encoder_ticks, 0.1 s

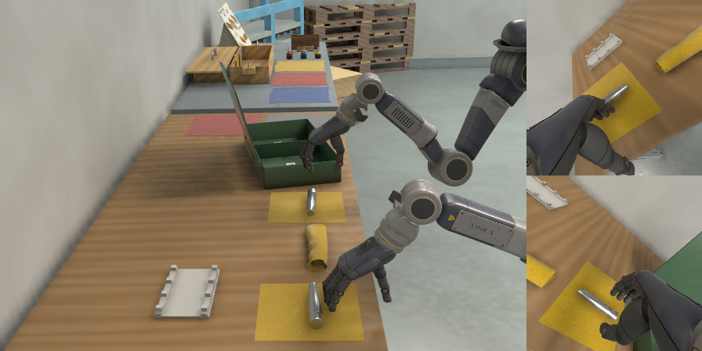R joints -23 42 16 92 -15 -95 1, 575 -116 952, -1 0 -100, 100 0 -1, 50, tips 15 14 124, 21 79 126, 4 79 125, -12 80 122, -28 81 109. L joints 67 45 -64 93 39 -76 6, 521 351 868, -6 -1 -100, -100 -1 6, 90, tips 15 6 125, 21 -99 126, 4 -99 125, -13 -100 122, -28 -99 105. Torso joints 564. Base. Camera 621 1350 1542, 7 -92 -38, -100 -6 -4
1783,2521,2234,3094,1876,972,2060,50,15,14,124,21,79,126,4,79,125,-12,80,122,-28,81,109,2813,2555,1321,3106,2490,1179,2117,90,15,6,125,21,-99,126,4,-99,125,-13,-100,122,-28,-99,105,564,0,0,2048

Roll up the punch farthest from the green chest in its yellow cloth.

1783,2520,2234,3094,1876,972,2060,50,15,15,124,21,79,126,4,79,125,-12,80,122,-27,81,109,2818,2550,1319,3101,2489,1185,2109,90,15,6,125,21,-99,126,4,-99,125,-13,-100,121,-28,-99,105,564,0,0,2048
